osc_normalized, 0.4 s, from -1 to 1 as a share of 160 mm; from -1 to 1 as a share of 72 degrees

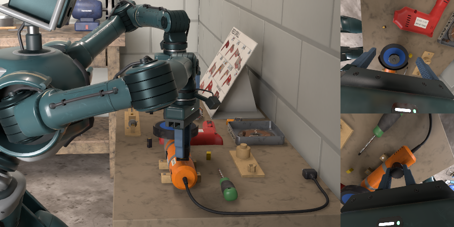R 390 -59 896, 1 0 -100, -39 -92 0, 31. L 374 186 969, 0 0 -100, 100 8 0, 110. Base. Camera 337 -1363 1367, 2 96 -28, 100 -1 1

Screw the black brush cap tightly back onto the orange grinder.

[0.001, 0.006, -0.003, 0.015, -0.003, -0.667, 1.00, 0.000, 0.000, 0.000, 0.000, 0.000, 0.000, -1.00, 0.000, 0.000, 0.000]
